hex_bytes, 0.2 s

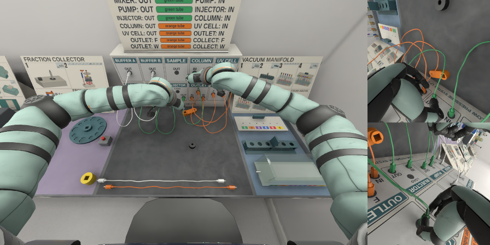R 52 316 533, 7 34 94, -98 21 0, 3, tips 15 28 91, 15 49 92, 5 37 62. L -48 403 427, -30 63 71, -90 -43 0, 14, tips 15 -21 90, 14 -57 91, 5 -36 62. Base. Head 0 46. Camera 1393, 0 78 62, 100 0 0

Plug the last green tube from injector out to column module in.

7F67FE80D800800800FFF800814800800800800800800800800800800800800800D60800800800800800800800800800800800800800800
